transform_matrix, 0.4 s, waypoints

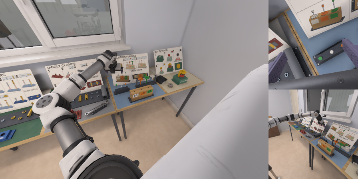R 873 -270 236, 52 -25 -82, -50 -87 -6, 110. Base. Camera 239 -46 642, 61 -41 -68, -55 -83 0
matrix: 0.692 -0.497 0.523 0.873 -0.436 -0.866 -0.247 -0.270 0.576 -0.057 -0.816 0.236; gripper: 0.110
base: 0.000 0.000 0.000

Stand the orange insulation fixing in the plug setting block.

matrix: 0.616 -0.512 0.599 0.850 -0.380 -0.859 -0.343 -0.428 0.690 -0.016 -0.724 0.198
